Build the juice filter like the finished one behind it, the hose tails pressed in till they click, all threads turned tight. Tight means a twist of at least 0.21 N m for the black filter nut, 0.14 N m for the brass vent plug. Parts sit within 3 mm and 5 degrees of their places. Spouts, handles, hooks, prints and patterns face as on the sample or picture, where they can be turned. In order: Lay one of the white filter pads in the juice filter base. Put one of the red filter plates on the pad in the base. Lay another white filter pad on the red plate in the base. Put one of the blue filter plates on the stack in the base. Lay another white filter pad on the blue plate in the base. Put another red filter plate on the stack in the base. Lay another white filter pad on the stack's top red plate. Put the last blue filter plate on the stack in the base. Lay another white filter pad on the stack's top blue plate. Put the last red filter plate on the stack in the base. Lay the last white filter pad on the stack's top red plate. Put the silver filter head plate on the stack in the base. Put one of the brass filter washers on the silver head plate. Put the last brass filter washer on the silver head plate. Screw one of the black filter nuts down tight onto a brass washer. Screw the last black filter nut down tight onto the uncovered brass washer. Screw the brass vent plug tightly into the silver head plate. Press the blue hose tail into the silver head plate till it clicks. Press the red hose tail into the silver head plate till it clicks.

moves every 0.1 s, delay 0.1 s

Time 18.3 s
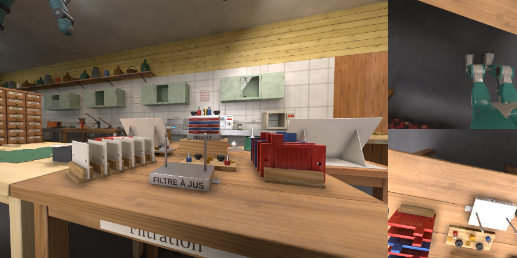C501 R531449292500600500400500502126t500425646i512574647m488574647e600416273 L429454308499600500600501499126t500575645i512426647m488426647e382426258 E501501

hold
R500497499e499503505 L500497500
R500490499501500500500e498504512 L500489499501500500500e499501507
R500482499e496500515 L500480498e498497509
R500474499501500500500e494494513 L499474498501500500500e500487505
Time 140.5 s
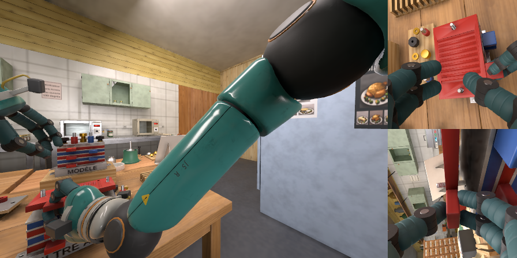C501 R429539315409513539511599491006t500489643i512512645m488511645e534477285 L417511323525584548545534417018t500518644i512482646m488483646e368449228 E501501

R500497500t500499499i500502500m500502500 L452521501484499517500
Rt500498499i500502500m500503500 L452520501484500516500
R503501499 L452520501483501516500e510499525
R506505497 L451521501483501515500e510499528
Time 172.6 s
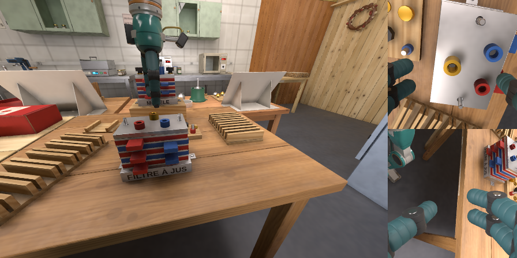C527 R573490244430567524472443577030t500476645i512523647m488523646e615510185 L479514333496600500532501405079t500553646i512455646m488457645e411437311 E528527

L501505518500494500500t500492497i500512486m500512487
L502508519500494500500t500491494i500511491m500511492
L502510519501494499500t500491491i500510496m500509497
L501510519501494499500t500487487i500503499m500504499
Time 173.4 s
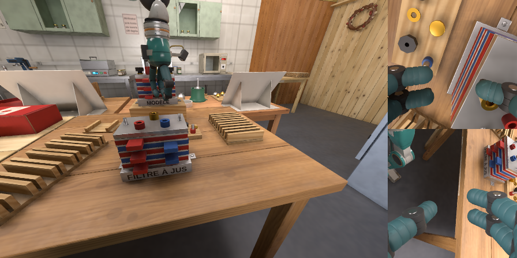C527 R573490244430567524472443577030t500476645i512523647m488523646e615510185 L480522348497600499549501413036t500529630i512475631m488476631e417441314 E528527

L501513517500494499500t500505503i500502499m500502499
L501513516500494499500t500498500i500501500m500501500
L501514516501494499500m500499500
L501514515501494500500m500499500
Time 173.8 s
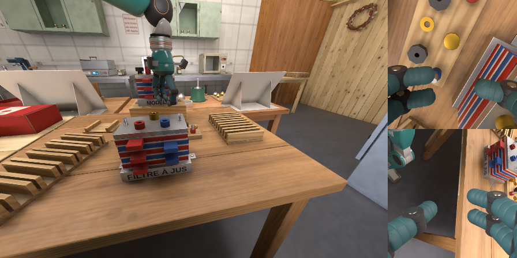C527 R573490244430567524472443577030t500476645i512523647m488523646e615510185 L480528355498600499556500417033t500528631i512477630m488477630e420445316 E528527

L501515515500494500500
L501515515500494499500
L501515513501494499500
L501514511501494499500
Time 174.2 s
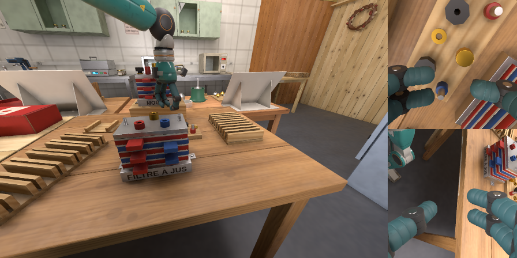C527 R573490244430567524472443577030t500476645i512523647m488523646e615510185 L480534362499600499564500423031t500525630i512476630m488476630e424450318 E528527

L501515510501494500500
L501515509500494500500
L501513508500495500500
L500511506500496499500
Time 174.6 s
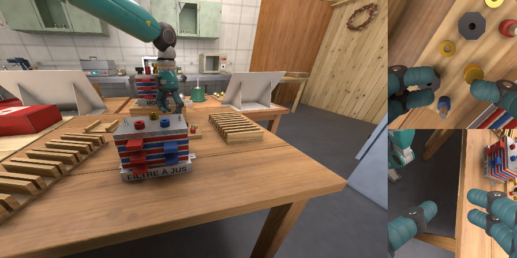C527 R573490244430567524472443577030t500476645i512523647m488523646e615510185 L481541366499600500570500429031t500525630i512476630m488476630e428454320 E528527

L500509504501497499500
L500508503501497500500
L501507502
L500506501500498500500
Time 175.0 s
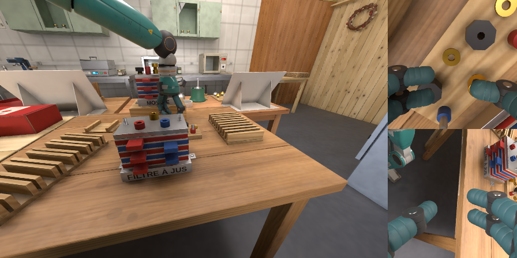C527 R573490244430567524472443577030t500476645i512523647m488523646e615510185 L481544368500600500573500432031t500525630i512476630m488476630e429457320 E528527

L500504501
hold
hold
hold
L501493501500506500500
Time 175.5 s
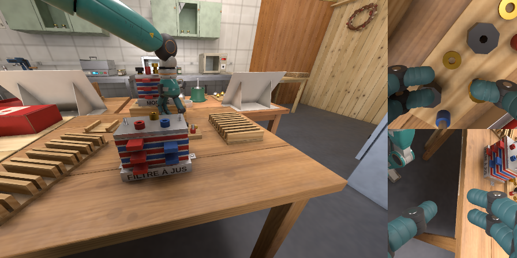C527 R573490244430567524472443577030t500476645i512523647m488523646e615510185 L481546368500600500574500433031t500525630i512476630m488476630e430458321 E528527

L503488502500512500500
L504496503500514500500
L503508503500513500500
L502510502500509500500
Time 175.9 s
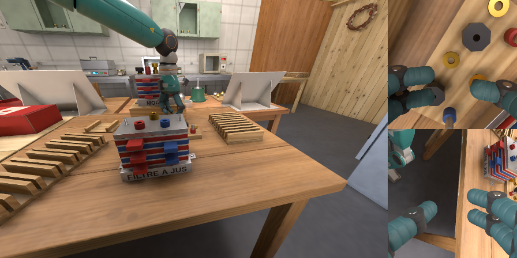C526 R573490244430567524472443577030t500476645i512523647m488523646e615510185 L482543369500600500565500424031t500525630i512476630m488476630e430457321 E528527

R500500500
hold
hold
hold
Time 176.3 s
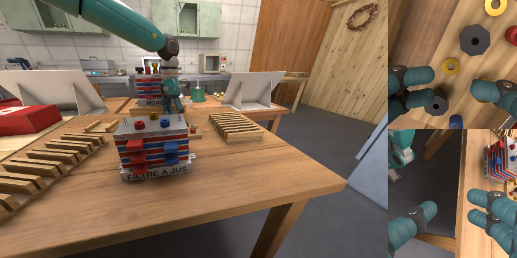C527 R573490244430567524472443577030t500476645i512523647m488523646e615510185 L482546369500600500558500419031t500525630i512476630m488476630e431459321 E528527

hold
L500493500e500493499
L500488500
L500496500
L500509499
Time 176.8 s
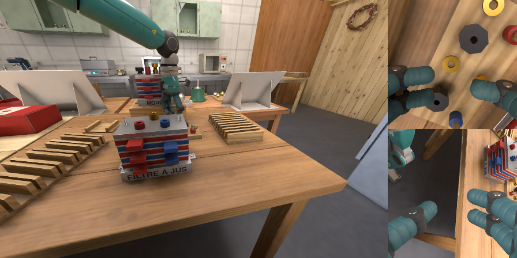C527 R573490244430567524472443577030t500476645i512523647m488523646e615510185 L482543369500600500558500419031t500525630i512476630m488476630e431457321 E528527

L500510500
L500504501
hold
hold
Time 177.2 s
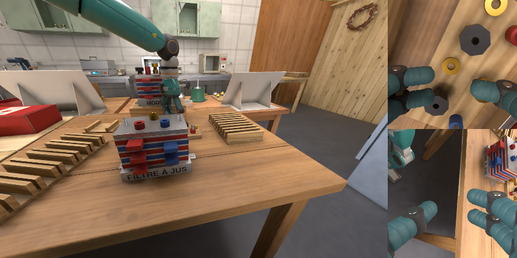C527 R573490244430567524472443577030t500476645i512523647m488523646e615510184 L482546369500600500558500419031t500525630i512476630m488476630e432458321 E528527

hold
L500506499
L499512499
L498518499
L499519500
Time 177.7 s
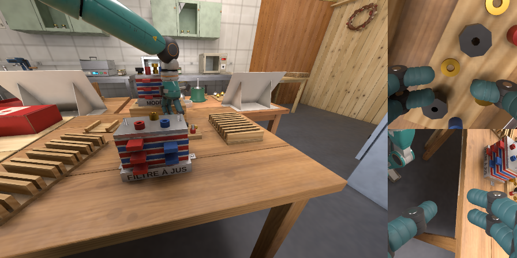C527 R573490244430567524472443577030t500476645i512523647m488523646e615510185 L482548369500600500558500419031t500525630i512476630m488476630e432460321 E528527

L500518500
L500514501
L500510500
L500507500
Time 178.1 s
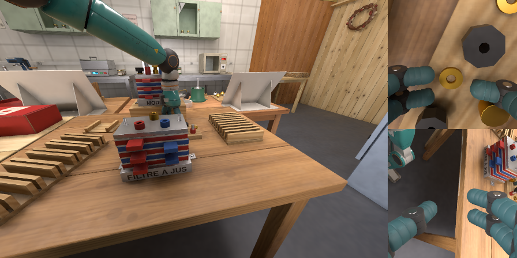C527 R573490244430567524472443577030t500476645i512523647m488523646e615510184 L482556369500600500558500419031t500525630i512476630m488476630e433464321 E528527

hold
hold
Lt500497500i500504500m500504500
Lt500496500i500505500m500505500
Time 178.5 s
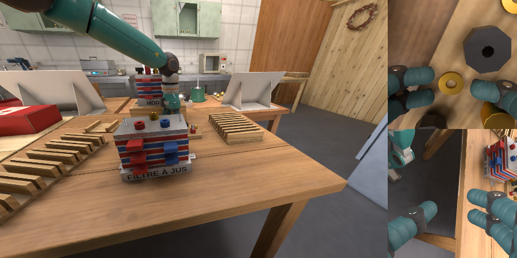C527 R573490244430567524472443577030t500476645i512523647m488523646e615510185 L482558369500600500558500419031t500525630i512476630m488476630e434465321 E528527

L500500500t500496500i500505500
Lt500497500i500505500m500505500
Lt500497500i500505500m500505500
Lt500497500i500505500m500505500
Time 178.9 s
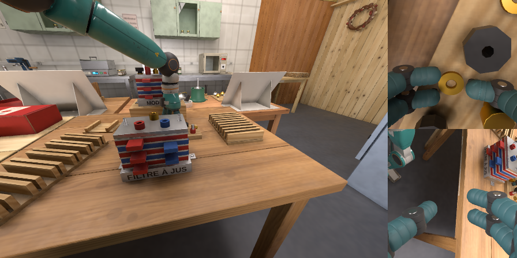C527 R573490244430567524472443577030t500476645i512523647m488523646e615510185 L482558369500600500558500419020t500520630i512483630m488482630e434465321 E528527

Lt500497500i500505500m500505500
Lt500496499i500505500m500505500
Lt500501499i500502500m500500501
Lt500499498i500501499m500501499
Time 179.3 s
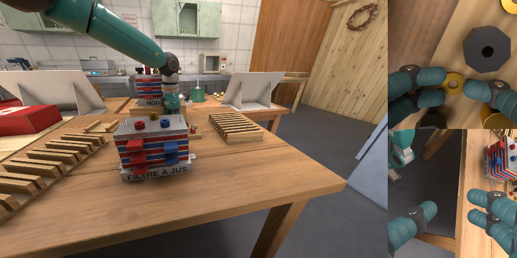C527 R573490244430567524472443577030t500476645i512523647m488523646e615510185 L482557369500600500558500419014t500518630i512487631m488486631e434465321 E528527

Lt500497498i500502498m500502498
Lt500497499i500501499m500501499
Li500502499m500503499
Lt500497499i500503499
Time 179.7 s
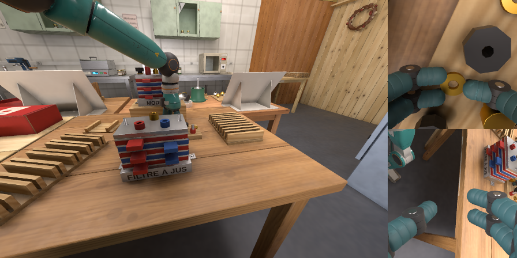C527 R573490244430567524472443577030t500476645i512523647m488523646e615510185 L482558369500600500558500419014t500518629i512487631m488486631e434465321 E528527

hold
L500499500
L500493500
L500486500
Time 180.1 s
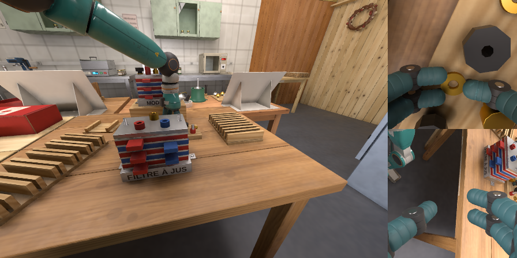C527 R573490244430567524472443577030t500476645i512523647m488523646e615510185 L482557369500600500558500419014t500518629i512487631m488487631e434465321 E528527

L500479500t500496499
L500475498
L500467495i500503498
L501462491
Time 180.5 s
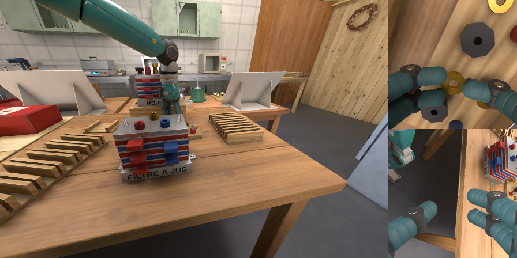C527 R573490244430567524472443577030t500476645i512523647m488523646e615510185 L482549369500600500558500419014t500518630i512487631m488487631e431460321 E528527

L502458484e488472495
L504459476499501500500e487471493
L505462469
L505466464
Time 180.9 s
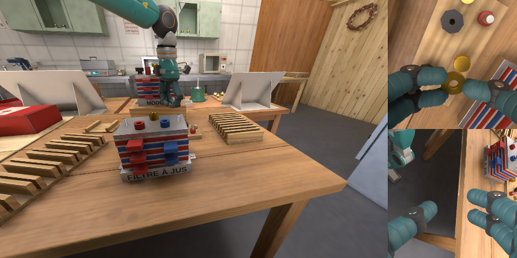C527 R573490244430567524472443577030t500476645i512523647m488523646e615510185 L483530361500600500558500418014t500518630i512487630m488487631e426449319 E528527

L506471460
L506475458
L507481455
L507486454499501501500
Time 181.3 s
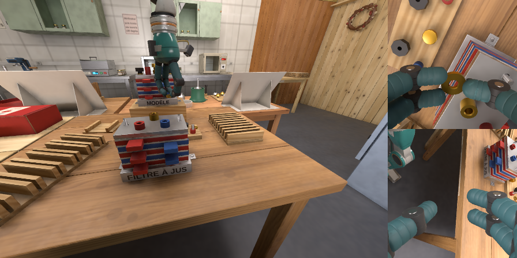C527 R573491244430567524472443577030t500476645i512523647m488523646e615510184 L486518343501600501558500418014t500518630i512487630m488487631e419441315 E528527

L507497457
L506506463e501495499
L504512476
L502513489
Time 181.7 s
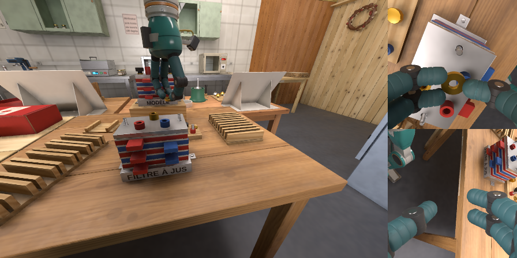C527 R573490244430567524472443577030t500476645i512523647m488523646e615510185 L489517326500600500557500418014t500518630i512487630m488487631e417437313 E528527

L501509497
hold
L500501500
hold
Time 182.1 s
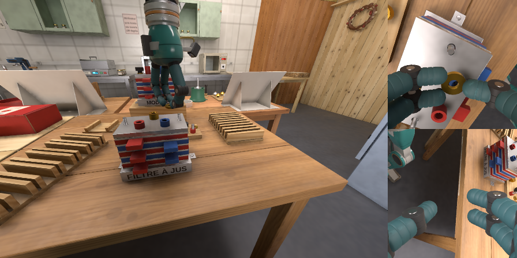C527 R573490244430567524472443577030t500476645i512523647m488523646e615510185 L489520325500600500557500418014t500518630i512487630m488487631e418438314 E528527

hold
L504503504
L507507507
L509510509
L509510509
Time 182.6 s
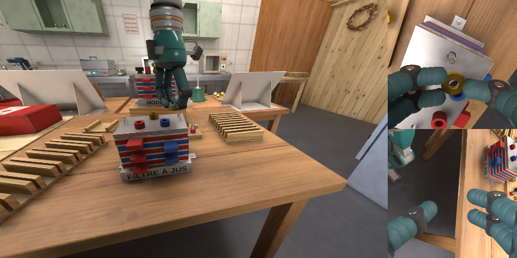C527 R573490244430567524472443577030t500476645i512523647m488523646e615510185 L491522326500600500557500418014t500518630i512487630m488487631e420439315 E528527

L507509507
L503508504
L500509501
L500510500501499499500
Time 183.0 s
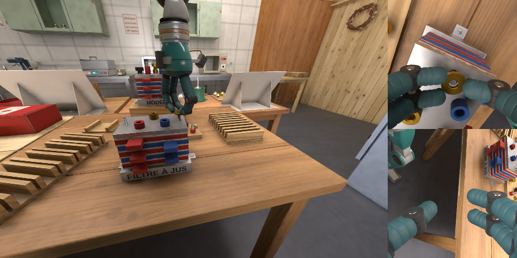C527 R573490244430567524472443577030t500476645i512523647m488523646e615510185 L493525329500600499557500418014t500518630i512487630m488487631e423441316 E528527

L500510500
L500509500500500500500
hold
L500502500
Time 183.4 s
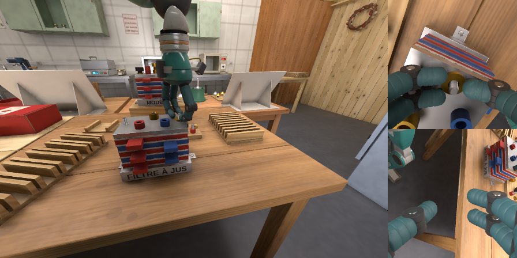C527 R573490244430567524472443577030t500476645i512523647m488523646e615510185 L493530329500600500557500418014t500518630i512487631m488487631e424443317 E528527

hold
hold
Lt500497498i500502499m500502499
L500500500500501500500t500499500i500501500m500501500
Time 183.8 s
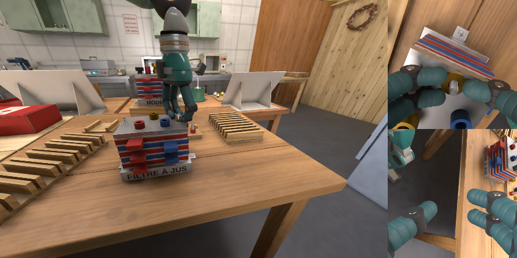C527 R573490244430567524472443577030t500476645i512523647m488523646e615510185 L493530329500600500557500418014t500518630i512487631m488487631e424443317 E528527

L500500500500502500500t500501500i500499500m500499500
Lt500503500i500498500m500498500
L500498500t500504500i500496500m500496500
L500495500t500505500i500493500m500493500
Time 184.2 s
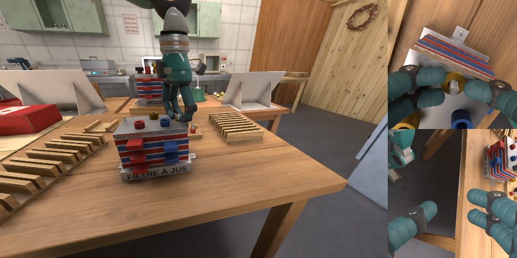C527 R573490244430567524472443577030t500476645i512523647m488523646e615510185 L493530329500600500556500417016t500520630i512486631m488485631e424443317 E528527

L500491500t500502500
L500489500
L500488500i500498500
L500488501500501500500t500502500i500497500m500497500e500492497
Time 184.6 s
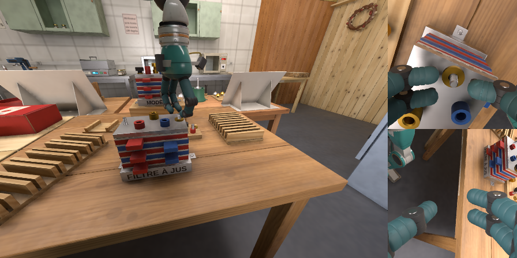C527 R573490244430567524472443577030t500476645i512523647m488523646e615510185 L493526329500600500556500417025t500522630i512480631m488479631e423442317 E528527

L502491507i500497500
L504497515500502500500
L506508525500502501500
L508513536500503500500
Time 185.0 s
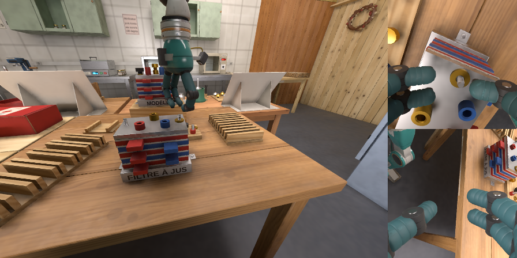C526 R573491244430567524472443577030t500476645i512523647m488523646e615510185 L494524333500600500554500416030t500524630i512477631m488477631e424441316 E528527

L510517543500504500500
L510521546500504500500
L510524545501504500500
L510526544501504499500
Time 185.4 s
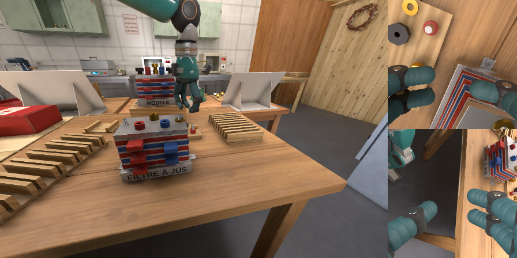C527 R573490244430567524472443577030t500476645i512523647m488523646e615510184 L498531349500600499550499413030t500524630i512477631m488477631e433448319 E528527

L510526541501504499500
L509524536501504500500
L506520526501503500500
L504515515501502500500
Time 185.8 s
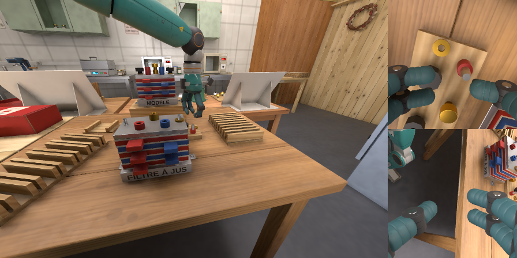C527 R573490244430567524472443577030t500476645i512523647m488523646e615510184 L502542366500600499545499411030t500524630i512477631m488477631e446460321 E528527

L502508507
hold
hold
hold
L501506501
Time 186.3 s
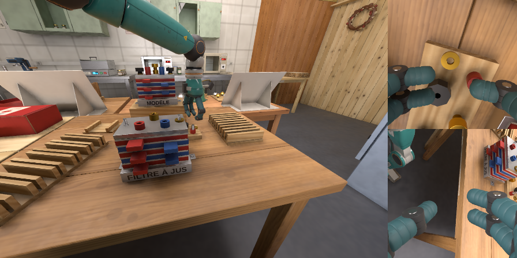C527 R573490244430567524472443577030t500476645i512523647m488523646e615510184 L503546370500600500543500410030t500524630i512477631m488477631e450464321 E528527

L502513502
L502519502
L502520502501501499500
L501519501
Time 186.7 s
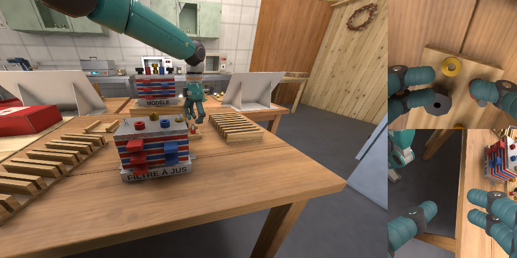C527 R573491244430567524472443577030t500476645i512523647m488523646e615510184 L503550370500600500543500410030t500524630i512477631m488477631e452468321 E528527

L501515501
L501511500
L500508500
hold
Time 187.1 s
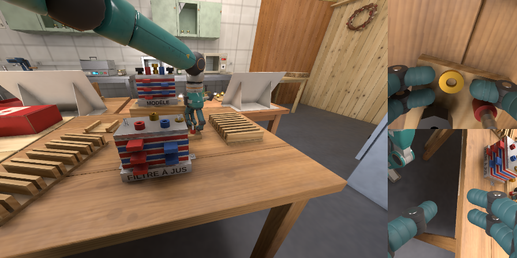C527 R573490244430567524472443577030t500476645i512523647m488523646e615510184 L504558370501600500543500410030t500524630i512477631m488477631e454472320 E528527

Lm500499500
Lt500494500i500504500m500504500
Li500505500m500505500
Li500505500
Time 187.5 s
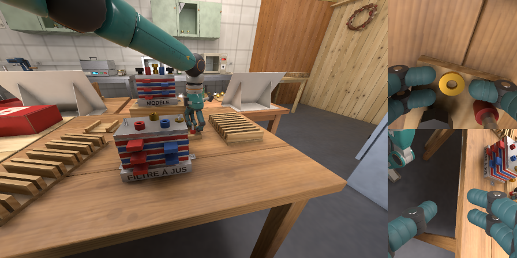C526 R573491244430567524472443577030t500476645i512523647m488523646e615510185 L503558371501600500543500410028t500523629i512478631m488478630e454472320 E528527

Li500505500m500505500
Lt500498500i500505500m500504500
Li500505500m500504500
Lt500497500i500505500m500504500
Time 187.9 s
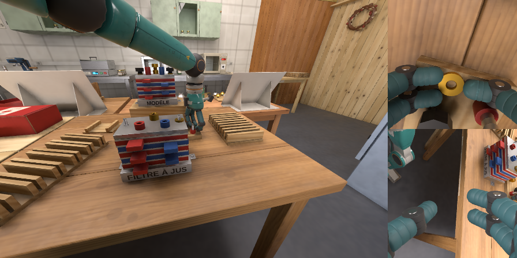C526 R573491244430567524472443577030t500476645i512523647m488523646e615510185 L504558371501600500543500410017t500518629i512484630m488484630e454472320 E528527

Lt500502500i500499500m500504500
Lt500501500i500501500m500500501
Lt500498499i500502499m500501499
Lt500496499i500503499
hold
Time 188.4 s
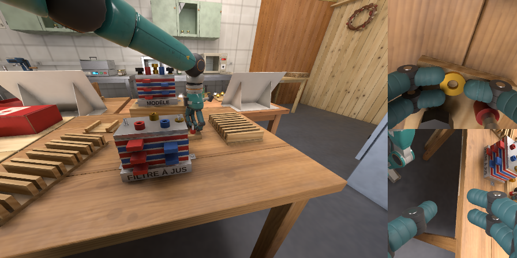C527 R573491244430567524472443577030t500476645i512523647m488523646e615510184 L503558371501600500543500410016t500519629i512485631m488486630e454472320 E528527

Lm500502500
hold
Lm500502499
L500500500
L500494500e500492502
L500486499
L499477499
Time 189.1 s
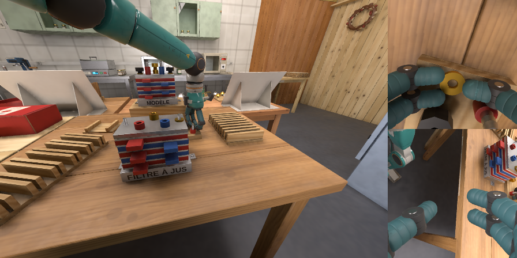C527 R573490244430567524472443577030t500476645i512523647m488523646e615510184 L504556371501600500543500409015t500518629i512485631m488486630e454471320 E528527

L498471498
L494465493
L489461486499501500500
L481462478
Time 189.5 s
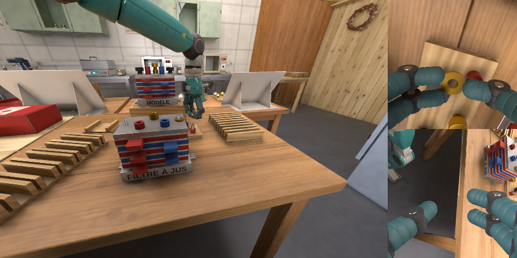C527 R573490244430567524472443577030t500476645i512523647m488523646e615510185 L502543369501600501543500409015t500518630i512485631m488486630e449462321 E528527

L475467472500501501500
L470472467500501501500
L469476464499502500500
L468481463
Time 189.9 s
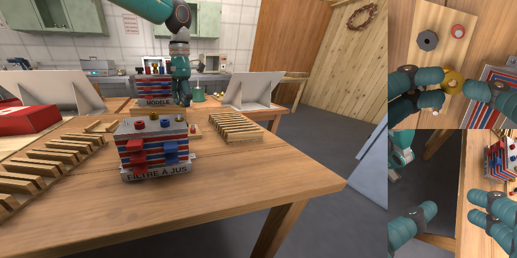C527 R573490244430567524472443577030t500476645i512523647m488523646e615510185 L493530359500600501541501409015t500518630i512485631m488486630e431449320 E528527

L467484462499501500500e457481483
L466487461
L466489460499501500500
L466492460499502501500
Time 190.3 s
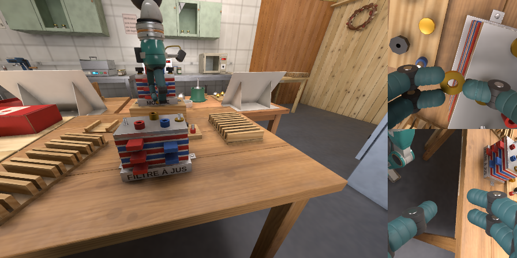C527 R573490244430567524472443577030t500476645i512523647m488523646e615510185 L477522341501600501540501408015t500518630i512485631m488486630e412441313 E528527

L466494461
L468497463499501500500
L471499467499501500500
L478503476
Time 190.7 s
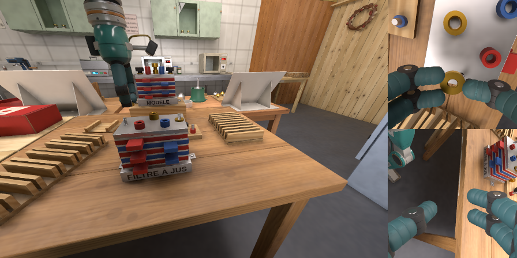C527 R573490244430567524472443577030t500476645i512523647m488523646e615510185 L464519326501600501538501407015t500518630i512485631m488486630e395440302 E528527

L486505485
L494504493
L498502497
hold
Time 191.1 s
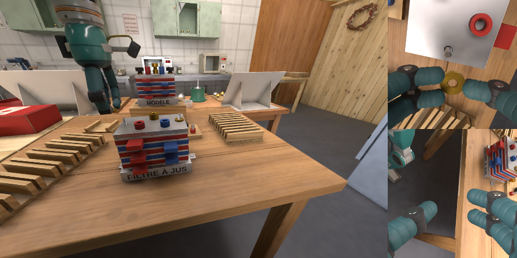C527 R573490244430567524472443577030t500476645i512523647m488523646e615510185 L457521319500600501537501407015t500518630i512485631m488486630e388440296 E528527

L500500500
hold
hold
L504503504
L508506507499501500500
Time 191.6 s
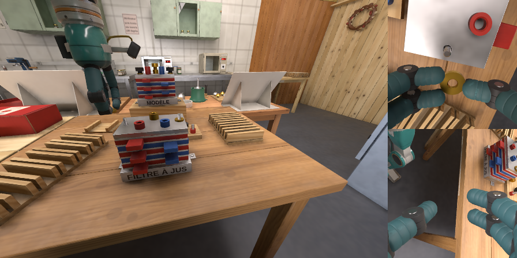C527 R573490244430567524472443577030t500476645i512523647m488523646e615510185 L457521319500600501537500407015t500518630i512485631m488486630e388440296 E528527

L510508508
L509509508e512499510
L506509506
L503508503
